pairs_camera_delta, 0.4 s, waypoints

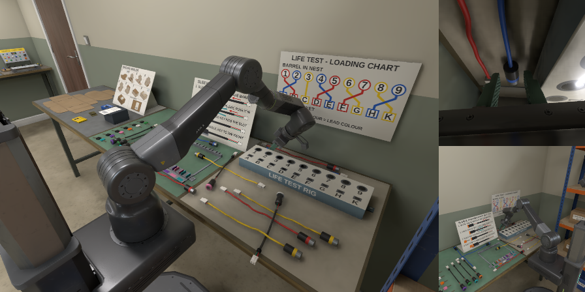R 253 9 1103, -38 50 78, -60 51 -62, 35. Base. Camera 605, -2 -86 -51

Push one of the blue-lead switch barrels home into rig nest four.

position x=-4 y=+11 z=+13 rotation rx=+0.0 ry=+0.0 rz=+0.0 | base forward=+0 left=+0 turn_left=+0.0
